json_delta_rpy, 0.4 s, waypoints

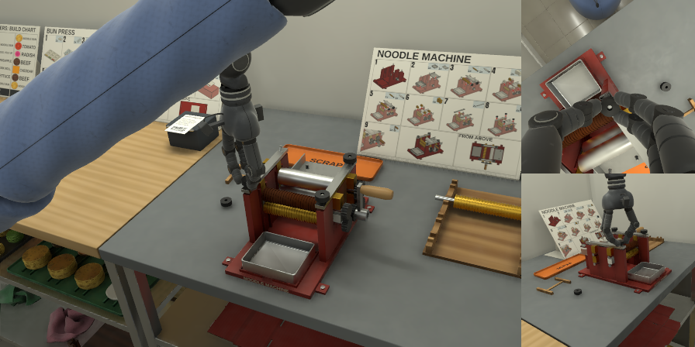R 429 -647 183, 1 0 -100, 93 36 0, 16, tips 0 -20 176, 15 18 177, -15 19 177. Base. Camera -506 -666 760, 85 -1 -52, -7 -99 -11

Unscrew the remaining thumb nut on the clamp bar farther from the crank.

{"arm": {"position": {"x": 0.8, "y": -1.8, "z": 0.9}, "rotation": {"roll": -0.1, "pitch": 0.1, "yaw": 45.7}, "grip": 0.01, "thumb": {"thumb_x": 0.0, "thumb_y": 12.9, "thumb_z": -3.9}, "index": {"index_x": 0.0, "index_y": -9.1, "index_z": -3.0}, "middle": {"middle_x": 0.0, "middle_y": -10.5, "middle_z": -3.0}}}
